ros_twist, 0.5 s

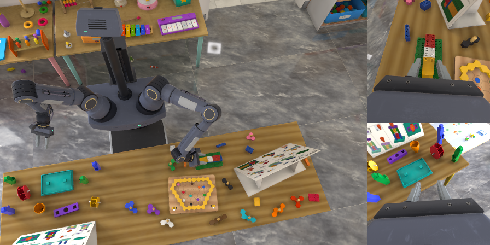R 216 -504 945, 66 -30 -68, -42 -91 0, 42. L 419 419 817, 2 72 -69, 100 -2 0, 42. Base. Camera 921 157 2579, -40 10 -91, 18 98 2

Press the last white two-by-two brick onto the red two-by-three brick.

right_twist: {linear: {x: 0.000, y: 0.000, z: 0.000}, angular: {x: 0.00, y: 0.00, z: 0.00}}
right_gripper: {position: 0.042}
left_twist: {linear: {x: 0.030, y: -0.117, z: 0.086}, angular: {x: -0.03, y: 0.00, z: -0.54}}
left_gripper: {position: 0.048}
cmd_vel: {linear: {x: 0.000, y: 0.000}, angular: {z: 0.000}}
